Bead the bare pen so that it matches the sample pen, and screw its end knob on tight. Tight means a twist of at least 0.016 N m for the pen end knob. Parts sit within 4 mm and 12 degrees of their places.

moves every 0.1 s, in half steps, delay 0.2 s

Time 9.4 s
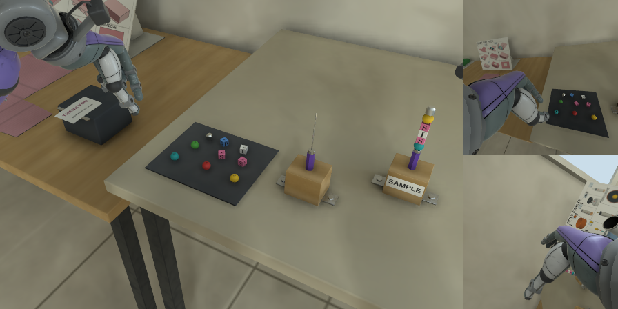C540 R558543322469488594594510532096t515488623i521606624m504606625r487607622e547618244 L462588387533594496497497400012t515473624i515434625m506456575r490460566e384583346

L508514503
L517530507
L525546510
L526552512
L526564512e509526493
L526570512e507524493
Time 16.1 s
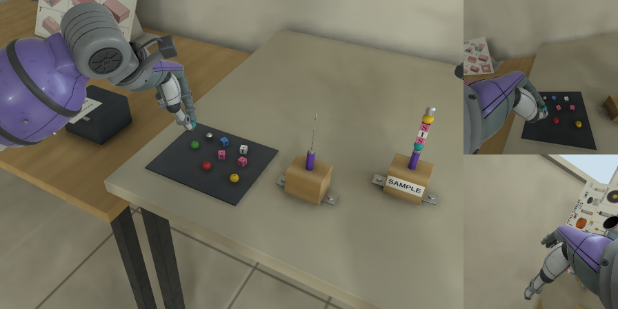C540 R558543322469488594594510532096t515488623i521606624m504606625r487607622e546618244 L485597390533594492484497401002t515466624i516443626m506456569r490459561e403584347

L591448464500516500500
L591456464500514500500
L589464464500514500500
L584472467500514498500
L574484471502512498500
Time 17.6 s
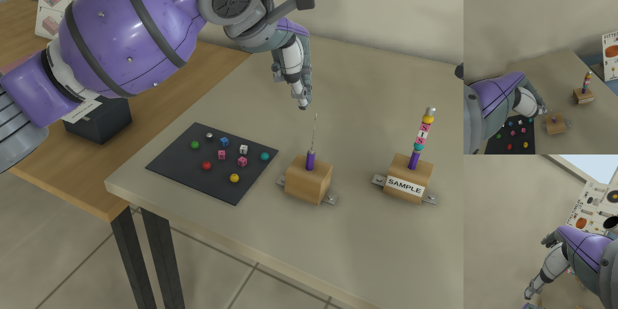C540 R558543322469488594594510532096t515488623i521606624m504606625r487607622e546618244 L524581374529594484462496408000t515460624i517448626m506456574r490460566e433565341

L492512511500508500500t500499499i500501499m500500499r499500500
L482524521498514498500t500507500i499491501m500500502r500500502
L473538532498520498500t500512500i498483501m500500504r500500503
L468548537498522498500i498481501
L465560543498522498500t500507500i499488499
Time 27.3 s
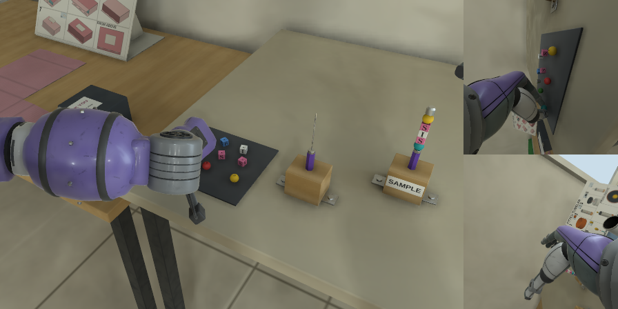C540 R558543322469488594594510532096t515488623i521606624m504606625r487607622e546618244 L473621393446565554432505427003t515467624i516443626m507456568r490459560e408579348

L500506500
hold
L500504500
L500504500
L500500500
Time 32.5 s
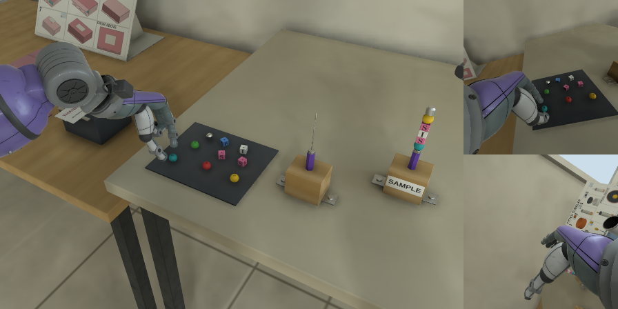C540 R558543322469488594594510532096t515488623i521606624m504606625r487607622e546618244 L470618394530594484463496407013t514474624i515433626m506457574r490460566e382589344

L502518502
hold
L500504500
hold
Lt500495500i500506500
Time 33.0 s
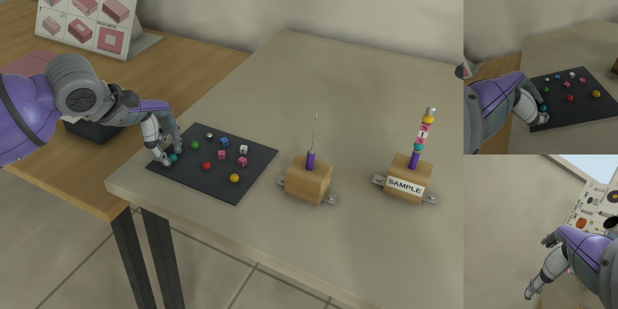C540 R558543322469488594594510532096t515488623i521606624m504606625r487607622e546618244 L471622395530594484462497407013t514474624i515434626m506457574r490460566e382591344

hold
Lt500495500i500507500
Lt501496500i501507500
Lt501496500i501507500
Lt500496500i501507499
Lt500496499i501505498m500500499
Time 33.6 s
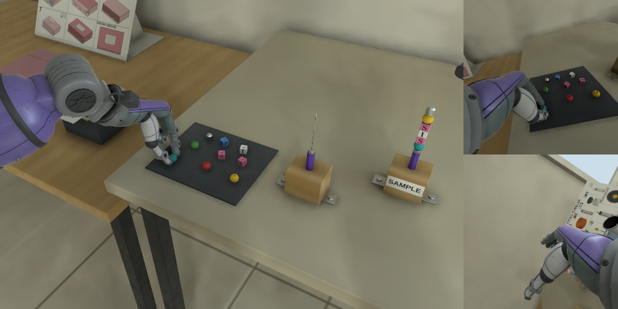C540 R558543322469488594594510532096t515488623i521606624m504606625r487607622e546618244 L471622395530594484462497407003t515468625i516442627m506457574r490460566e382591344

Lm500500497r500500498
Lt501495498r500500497
Lm500500497
Lm500500497r500500497
L502492500
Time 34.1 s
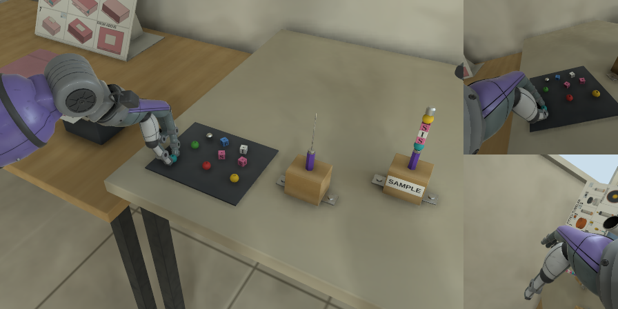C540 R558543322469488594594510532096t515488623i521606624m504606625r487607622e546618244 L471622395530594484462496407002t515467624i516443626m506457571r490460563e382591344

L502478500
L509460497
L515444494
L530432489
L545422483
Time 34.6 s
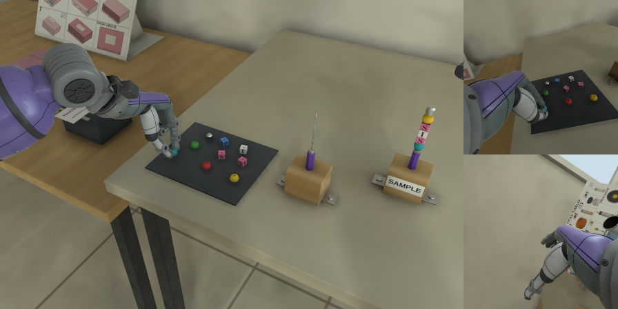C540 R558543322469488594594510532096t515488623i521606624m504606625r487607622e546618244 L472615394530594484462497407002t515467624i516443626m506456569r490460561e384588345

L558422477
L569426473e563454514
L578432470e571454510
L586436467e578454505
L589446466500502500500
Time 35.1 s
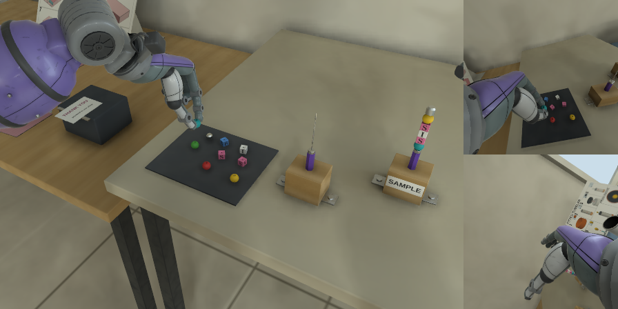C540 R558543322469488594594510532096t515488623i521606624m504606625r487607622e546618244 L488596388530594484462496407002t515467624i516443626m506456569r490460561e398578349

L593452464
L591458466
L593464464
L586476467
L574486471
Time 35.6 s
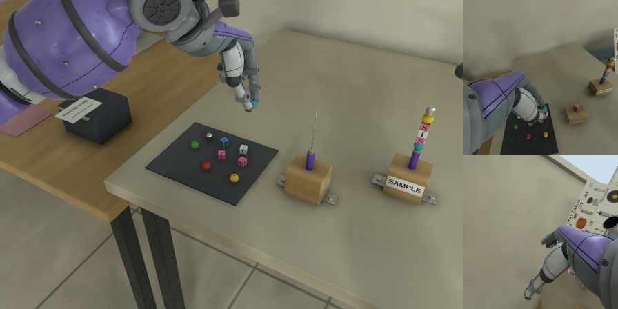C540 R558543322469488594594510532096t515488623i521606624m504606625r487607622e546618244 L511584380529594483461496408002t515467624i516443626m506456569r490460561e420568346

L560494477
L545500483e533482483
L528502490e518482491
L511502496
hold
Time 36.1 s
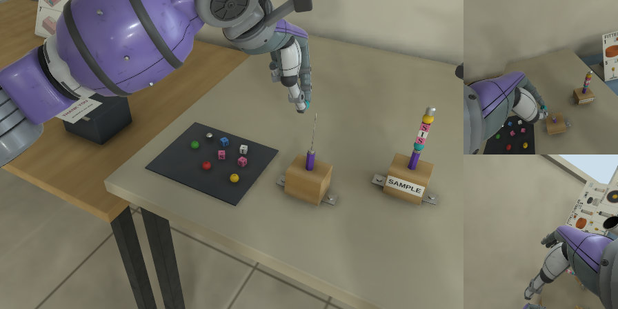C540 R558543322469488594594510532096t515488623i521606624m504606625r487607622e546618244 L525582374529594484462496408002t515467624i516443626m506456569r490460561e433563341

hold
hold
L502500500
L506500499
L511500498e505486497
L511500498e507484497
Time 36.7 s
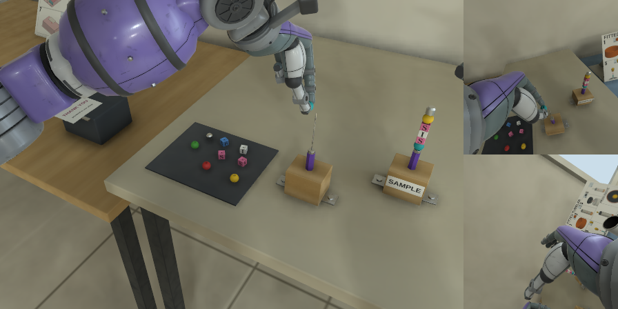C540 R558543322469488594594510532096t515488623i521606624m504606625r487607622e546618244 L526582374530594484461496408002t515467624i516443626m506456569r490460561e433563341

L508500499e505486497
L506502499e502486498
L506502499e502490498
L504506501e498492500
L502504498e498494500
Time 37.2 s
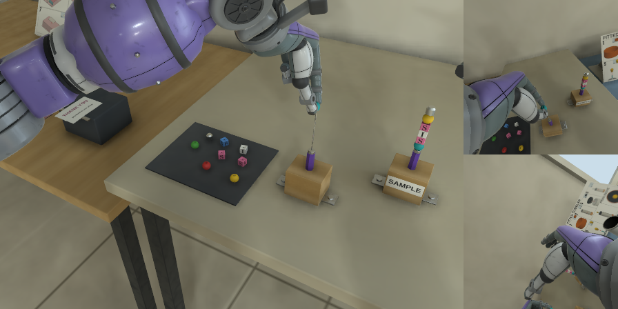C540 R558543322469488594594510532096t515488623i521606624m504606625r487607622e546618244 L528583374530594484461496408002t515467624i516443626m506456569r490460561e434559340

L500506500e498492502
L500506500e498496502
L498510500e495496503
L500506500e496496501
L500508500e496496501
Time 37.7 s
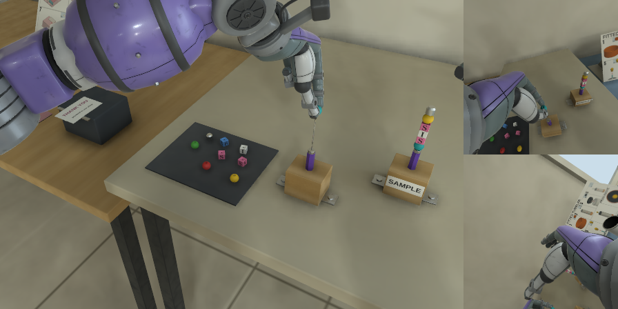C540 R558543322469488594594510532096t515488623i521606624m504606625r487607622e546618244 L528584374530594484462496408002t515467624i516443626m506456569r490460561e433558340

L500506500e496498501
Le498502502
hold
hold
hold
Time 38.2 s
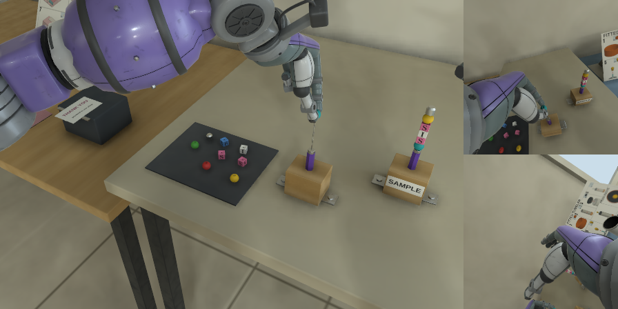C540 R558543322469488594594510532096t515488623i521606624m504606625r487607622e547618244 L528586374530594484461496408002t515467624i516443626m506456569r490460561e433558341

L500516500
L500532500
L500544500
L500546500
L500546500t502496499m500500499r500499499
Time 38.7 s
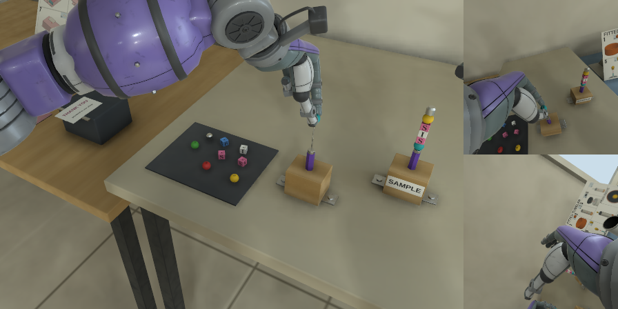C540 R558543322469488594594510532096t515488623i521606624m504606625r487607622e547618244 L528589374530594484462496408002t515467624i516443626m506456569r490460561e432560341

L500540500
L500530500
L500522500
L500512500
hold
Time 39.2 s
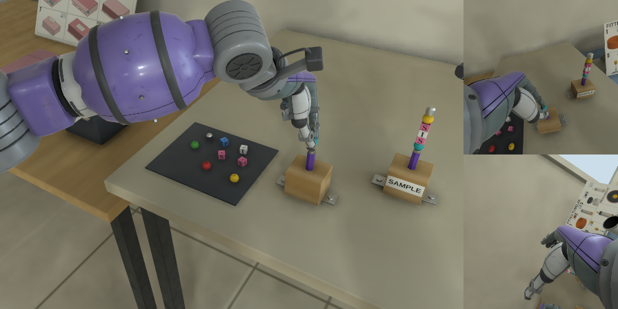C540 R558543322469488594594510532096t515488623i521606624m504606625r487607622e547618244 L528599374530594484461496408002t516467624i516443626m506456568r490459560e431566342

hold
hold
Lt500498499i500502499
Lt500499500i500501500
Lt500501500i500499500
Lt500502500i500498500
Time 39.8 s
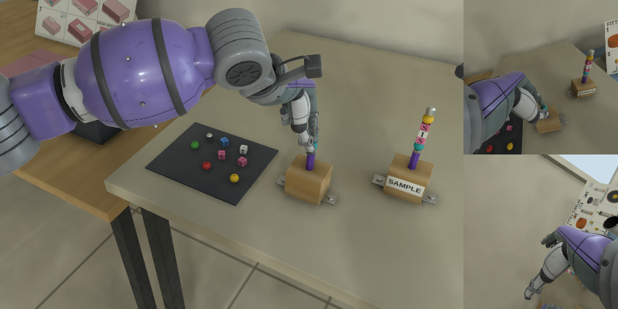C540 R558543322469488594594510532096t515488623i521606624m504606625r487607622e547618244 L528600374530594484461496408003t516468624i516443626m506456568r490459560e431566342

Lt500502500i500497500
Lt500503500
Lt500505500i499492500m500500502r500501502
Lt500503500m500501503r500501504
Lm500501503r500501504
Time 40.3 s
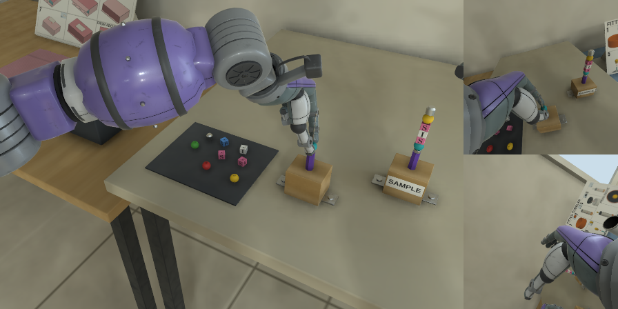C540 R558543322469488594594510532096t515488623i521606624m504606625r487607622e547618244 L528600374530594484461496408007t516471624i516440626m506456568r490459560e431566342

Lt499500500m500500502r500500503
L493500503m500500502r500500502
L478498511m500500502
L461498518500504500500m500500502r500500501
L447498526500508500500e446500520
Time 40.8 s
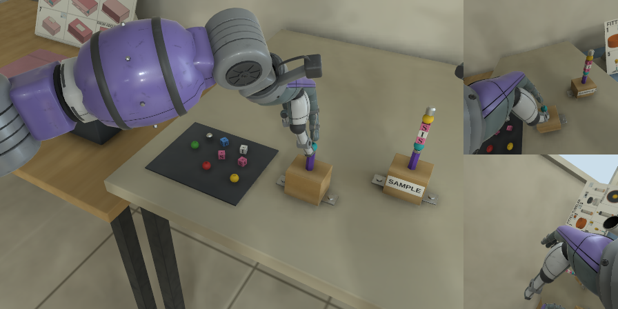C540 R558543322469488594594510532096t515488623i521606624m504606625r487607622e547618244 L528600374530594484461496408013t515473624i515433626m506457572r490460565e429566343

L436504532500514498500m500499501e436508522
L427512537498520498500e428516521
L422524542498522498500e424524518
L429530541498524498500
L437538536498524498500
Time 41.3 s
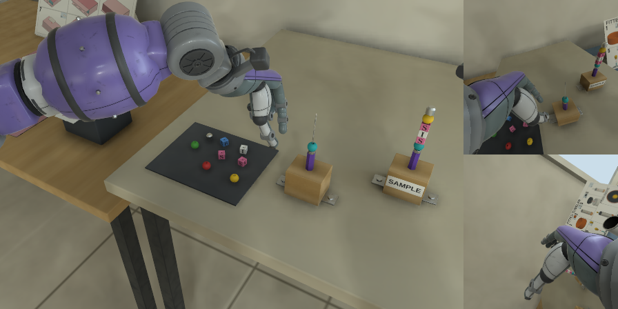C540 R558543322469488594594510532096t515488623i521606624m504606625r487607622e546618244 L512602381529594481451497413013t515473624i515433626m506457574r490460566e413569348

L453546529498522500500
L469548519498522498500
L486540510498522498500
L493532505498516498500
L500514500500508500500
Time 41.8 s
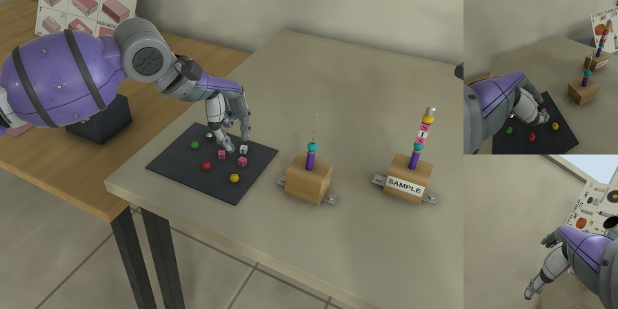C540 R558543322469488594594510532096t515488623i521606624m504606625r487607622e546618244 L499612388526593474435497424013t515473624i515433626m506456574r490460566e405577348

hold
hold
L509510506500500500500
L518520511
L519526509
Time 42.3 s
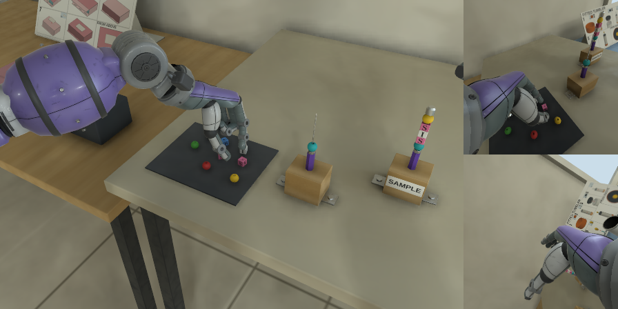C540 R558543322469488594594510532096t515488623i521606624m504606625r487607622e546618244 L499615389524593473431497428013t515473624i515433626m506456574r490460566e406578348

L511526506
L504524503
L502518502
L502510500
hold
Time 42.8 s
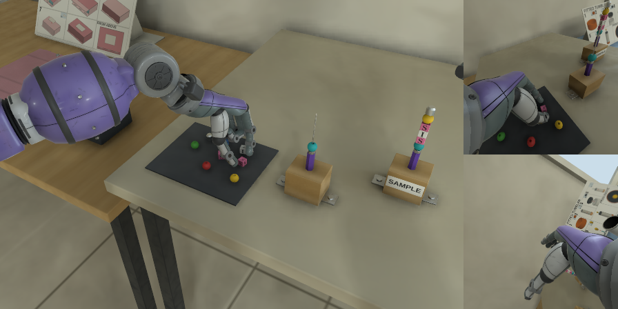C540 R558543322469488594594510532096t515488623i521606624m504606625r487607622e546618244 L502621391524593472431497428013t515473624i515433626m506456574r490460566e410581347

hold
Lt500498500i500504500
Lt500495500i500506500
hold
Lt500496500i500507500
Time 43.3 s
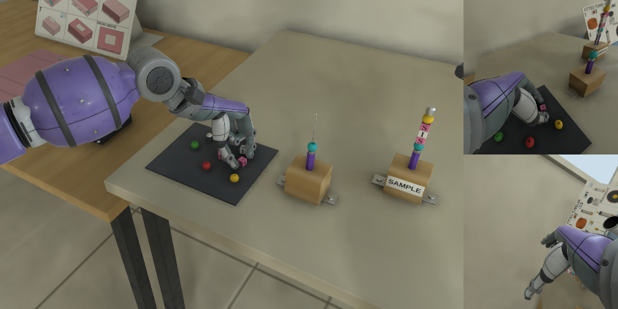C540 R558543322469488594594510532096t515488623i521606624m504606625r487607622e546618244 L502622391525593473431497428010t515471624i515436626m506456574r490460566e410581347

Lt500496500i500506500
Lt500496500i501507500
Lt500496500i501507499
Lt500498499i501505498
Lt501495498i501507497m500500497r500500498
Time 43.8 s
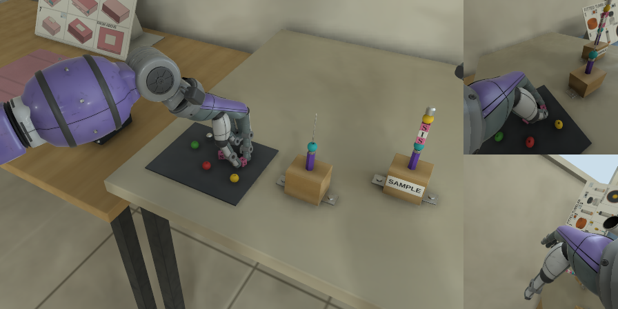C540 R558543322469488594594510532096t515488623i521606624m504606625r487607622e546618244 L502622391525593473431497428002t515467625i516443627m506456574r490460566e410581347

Lt501496498i501505498r500500497
Li501504499m500500497
Lm500500497r500500497
Lm500500497r500499498
L500498500
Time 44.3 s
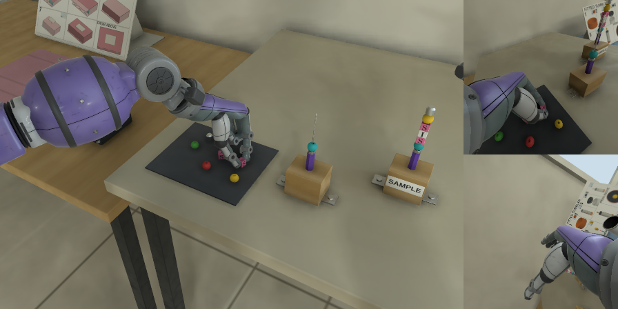C540 R558543322469488594594510532096t515488623i521606624m504606625r487607622e546618244 L502622391524593473431497428002t515467624i516444626m506456571r490460563e410581347

L500484500
L500468500500498500500
L504448499500496500500
L507434495500492500500e497462506
L514418490500490500500e505448507
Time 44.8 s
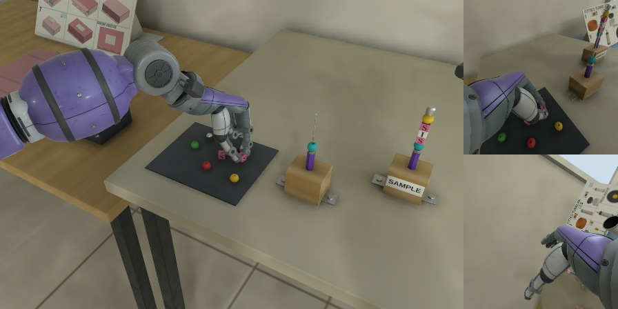C540 R558543322469488594594510532096t515488623i521606624m504606625r487607622e546618244 L503616390525593473432497427002t515467624i516443626m506456569r490459561e410579347

L521406485500488500500
L534402475500488500500
L541406470500488500500
L552416464500488500500
L559428459500488500500
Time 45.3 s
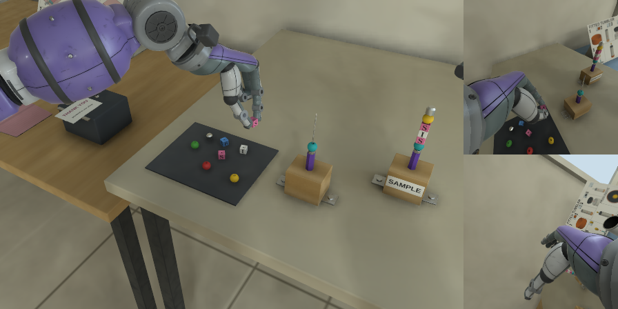C540 R558543322469488594594510532096t515488623i521606624m504606625r487607622e546618244 L509593386528593476439497421002t515467624i516443626m506456569r490459561e414566348

L559454459500488502500
L555472460500488500500
L546490469500490500500e535484483
L534498477500494500500e522486487
Re502500500 L518502489500496500500e513494494
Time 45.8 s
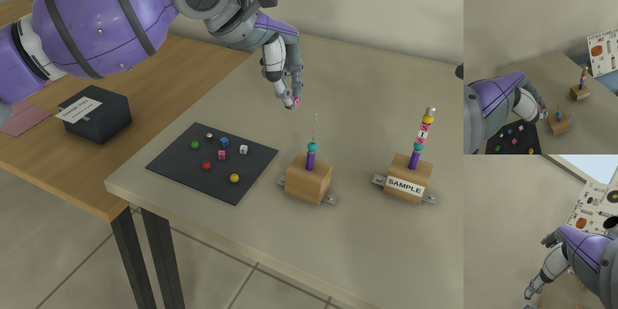C540 R558543322469488594594510532096t515488623i521606624m504606625r487607622e546618244 L523582376530593478448497415002t515467624i516443626m506456569r490459561e426558343

hold
hold
hold
hold
L500500500
